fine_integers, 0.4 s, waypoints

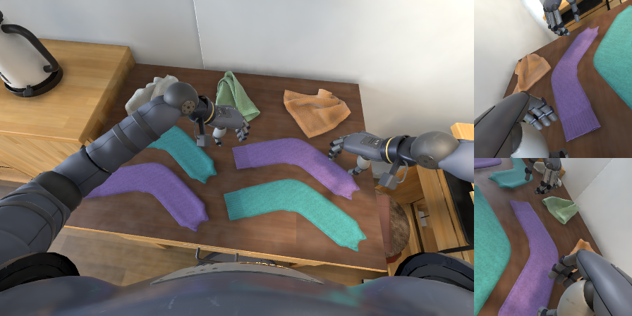R 402 -294 881, 0 0 -100, 74 67 0, 45, tips 15 17 124, 21 77 126, 4 77 125, -12 77 122, -27 79 109. L 480 17 880, 0 1 -100, -33 94 1, 45, tips 15 -17 124, 21 -77 126, 4 -77 125, -12 -77 122, -27 -80 109. Base. Head 0 62. Camera 114 0 1456, 47 0 -88, 0 -100 0
40234,-29376,88054,12806,28660,45,4523,1518,1669,12419,2100,7690,12551,405,7694,12496,-1241,7744,12177,-2743,7940,10937,48006,1743,88011,-5326,30941,89,4489,1506,-1690,12419,2095,-7692,12550,414,-7668,12513,-1236,-7736,12168,-2743,-7985,10942,0,0,0,4,10821

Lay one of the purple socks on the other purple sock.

37904,-31041,83348,11611,29192,52,4553,1532,1650,12419,2096,7721,12547,406,7700,12492,-1244,7695,12174,-2743,7984,10946,46806,-3125,83463,-2769,31304,13,4493,1524,-1627,12419,2091,-7722,12546,415,-7655,12513,-1239,-7716,12165,-2739,-7968,10944,-1,0,0,3,10817
